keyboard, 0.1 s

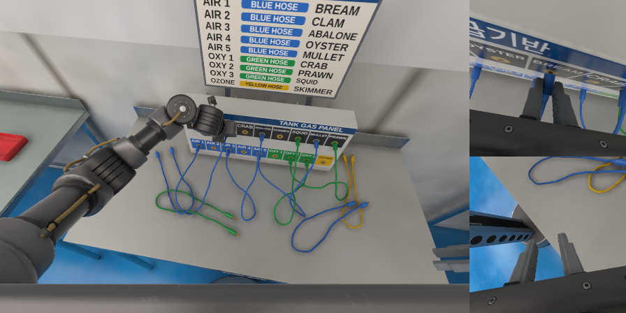R 491 554 99, -53 84 10, 60 29 75, 30. L -32 596 533, 20 83 52, 98 -14 -17, 15. Base. Head 0 54. Camera 789, 0 81 58, 100 0 0

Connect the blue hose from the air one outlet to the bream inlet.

L> d1 w2 x14
